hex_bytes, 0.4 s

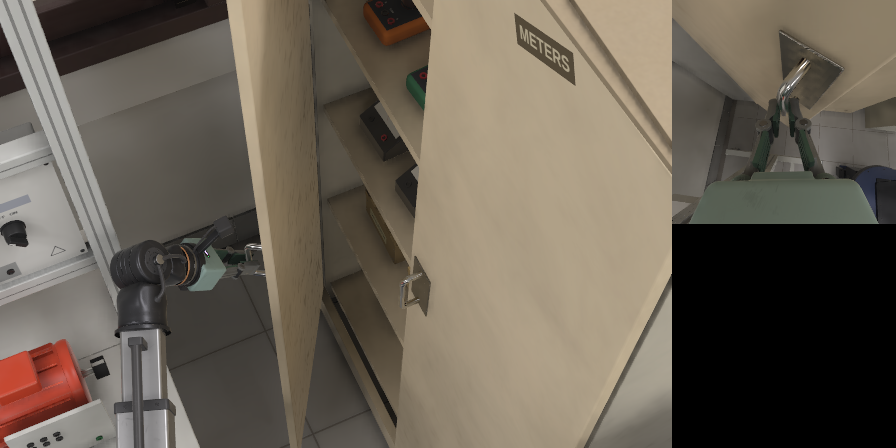R -174 1634 912, 63 67 40, 53 0 -85, 10. Base. Camera 2559, -1 86 52, 100 1 0

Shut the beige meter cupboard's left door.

85D87585B82280C7E1FFF800800800
